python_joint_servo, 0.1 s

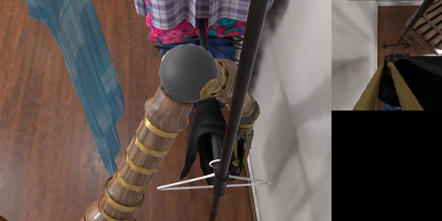R joints 6 33 121 -14 31 -45, 696 -115 709, -9 -12 -99, -78 63 0, 3. Camera 50 -354 2142, 38 37 -85, 65 -76 -5
arm.servo_j([0.110, 0.577, 2.107, -0.243, 0.548, -0.786])
arm.gripper.move(0.003)

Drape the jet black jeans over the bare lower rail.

arm.servo_j([0.108, 0.577, 2.111, -0.258, 0.540, -0.770])
arm.gripper.move(0.042)
